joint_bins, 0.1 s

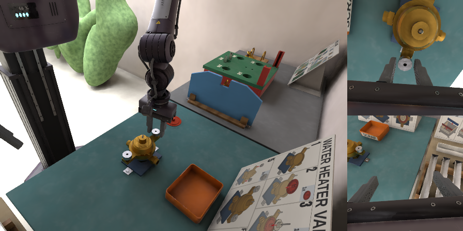R joints -22 127 -44 144 39 -18 -103, 385 -270 194, 74 30 -60, 42 -91 5, 110. L joints 102 22 -128 93 -56 10 -96, 492 119 89, 0 0 -100, -97 -24 0, 35. Torso joints 746. Base. Camera 799 -279 548, -42 68 -61, 80 59 11

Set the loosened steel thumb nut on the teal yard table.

127 127 128 127 128 128 127 255 127 128 129 127 127 127 86 81 129 128 128 128
